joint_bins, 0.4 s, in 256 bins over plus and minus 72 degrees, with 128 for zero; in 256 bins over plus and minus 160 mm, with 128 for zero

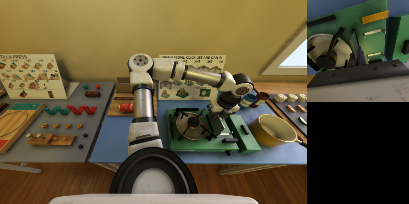R joints -13 104 89 118 74 83 -103, 523 -313 99, -5 -1 -100, -1 -100 1, 2. Torso joints 640. Base. Head 0 50. Camera 247 0 567, 64 0 -77, 0 -100 0

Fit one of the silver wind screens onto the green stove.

129 129 131 131 133 126 124 0 128 128 128 128 128 128
